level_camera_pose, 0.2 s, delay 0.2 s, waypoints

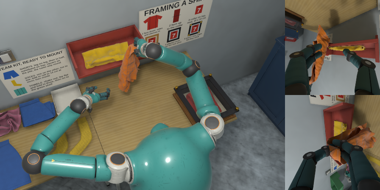R -26 930 987, -35 58 74, 25 82 -52, 0, tips 0 -2 141, 12 8 145, -12 7 145. L -212 1112 842, 31 51 80, -93 0 36, 54, tips 0 36 146, 12 -35 147, -12 -35 147. Base. Camera 1491, 1 81 59, 100 -1 0
R494732497465558574525582448000t500500500i500500500m500500500 L447778460531551580407500536054t500500500i500500500m500500500 B500500500

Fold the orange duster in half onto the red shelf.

Rt500515492i500484492m500485493 L447778460531551580407500536055
